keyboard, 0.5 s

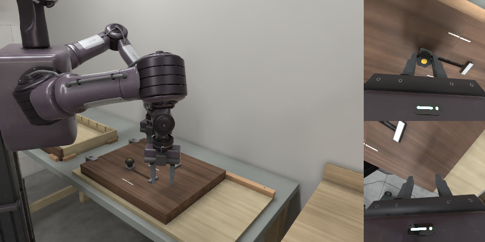R -49 521 818, 0 100 0, 100 0 -7, 48. L -103 549 1109, 0 100 0, 91 0 -41, 33. Base. Camera 630, 1 35 93, 100 -3 0

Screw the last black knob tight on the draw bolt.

L> e1 z11
